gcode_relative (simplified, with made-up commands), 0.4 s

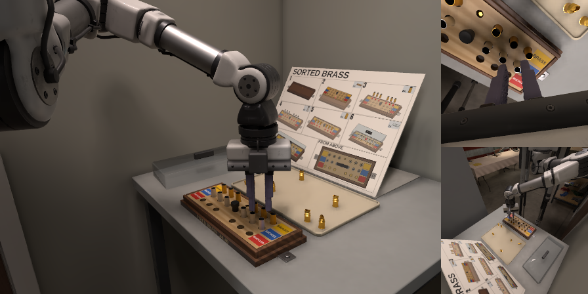R 576 -138 71, -3 -2 -100, 41 -91 0, 19. Base. Camera 73 -390 374, 79 52 -32, 53 -84 -6

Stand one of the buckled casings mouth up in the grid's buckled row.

G91 G1 X62.5 Y41.9 Z3.1 A-4.8 B9.3 C24.8 S22.2
